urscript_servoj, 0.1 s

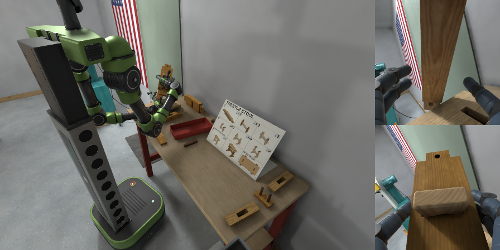R joints -15 14 102 89 -70 45, 619 106 293, 65 75 -12, 68 -64 -35, 84, tips 0 -44 145, 12 57 147, -12 57 146. L joints -26 -5 91 -97 -29 163, 605 156 132, 75 61 27, 66 -67 -33, 80, tips 0 49 145, 12 -48 147, -12 -48 147. Torso joints 592. Base. Camera -333 -956 833, 61 54 -57, 65 -76 -2
servoj([-0.2537, 0.2499, 1.7716, 1.5596, -1.2256, 0.7844]) # right
rq_move(85) # right
set_thumb([0.000, -0.044, 0.145]) # right
set_index([0.012, 0.057, 0.147]) # right
set_middle([-0.012, 0.057, 0.146]) # right
servoj([-0.4606, -0.0844, 1.5872, -1.6904, -0.4975, 2.8439]) # left
rq_move(94) # left
set_thumb([0.000, 0.049, 0.145]) # left
set_index([0.012, -0.048, 0.147]) # left
set_middle([-0.012, -0.048, 0.147]) # left
set_torso([0.592])
set_base([0.000, 0.000, 0.0000])

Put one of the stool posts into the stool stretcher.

servoj([-0.2552, 0.2503, 1.7741, 1.5509, -1.2239, 0.7845]) # right
rq_move(115) # right
set_thumb([0.000, -0.018, 0.141]) # right
set_index([0.012, 0.033, 0.148]) # right
set_middle([-0.012, 0.030, 0.146]) # right
servoj([-0.4141, -0.0729, 1.5933, -1.6691, -0.4497, 2.8170]) # left
rq_move(106) # left
set_thumb([0.000, 0.044, 0.145]) # left
set_index([0.012, -0.044, 0.147]) # left
set_middle([-0.012, -0.044, 0.147]) # left
